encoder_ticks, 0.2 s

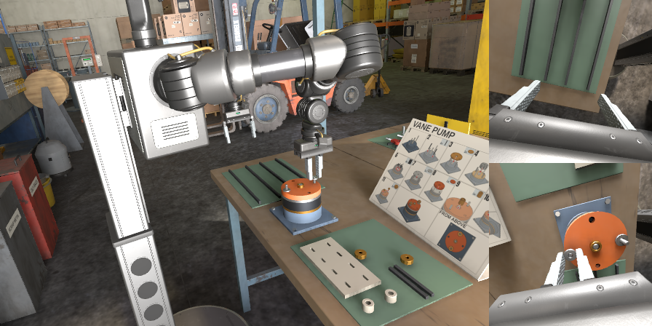R joints 97 31 -116 118 -68 -5 90, 446 -220 132, 0 0 -100, -99 10 0, 23. L joints 97 50 -113 122 -59 0 64, 428 264 148, -2 -25 -97, -100 9 0, 110. Torso joints 838. Base. Camera -148 -1005 575, 39 85 -37, 89 -45 -11
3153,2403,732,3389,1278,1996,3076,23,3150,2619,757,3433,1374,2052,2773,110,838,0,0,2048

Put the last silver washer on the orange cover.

3134,2400,727,3379,1285,1978,3068,0,3150,2619,757,3434,1374,2052,2773,110,838,0,0,2048
